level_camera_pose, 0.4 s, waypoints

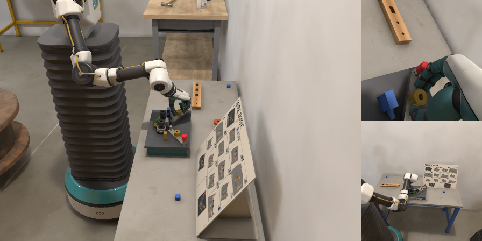R -11 807 1242, 1 100 1, 79 -1 61, 28, tips 14 25 124, 24 69 125, 6 68 125, -10 40 66, -21 40 59. Base. Camera 1696, 0 57 82, 100 0 0
R497702561501600501579499561028t500500500i500500500m500500500r500500500l500500500 B500500500

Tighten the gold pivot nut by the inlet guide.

R497702560501600501583499556020t501504500i500496500m500495500r500500499
